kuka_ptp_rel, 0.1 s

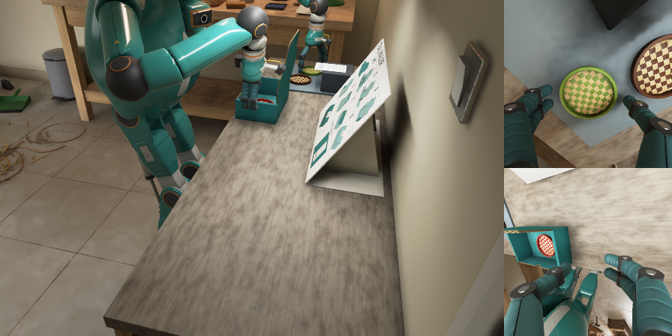R joints 41 65 -18 114 -86 96 -42, 390 -243 946, -6 38 -92, -1 -92 -38, 47, tips 0 -33 145, 12 31 146, -12 32 147. L joints 78 72 -85 87 -87 68 -98, 492 367 834, 0 0 -100, -64 -77 0, 103, tips 0 61 145, 12 -59 147, -12 -60 147. Torso joints 476. Base. Camera 610 -1202 1383, -18 80 -57, 97 24 2

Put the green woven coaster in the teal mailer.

R: GRIP(47.2)
L: PTP_REL {A1 -0.15, A2 -0.11, A3 -0.03, A4 -0.19, A5 -0.04, A6 -0.15, A7 -0.11}
L: GRIP(104.0)
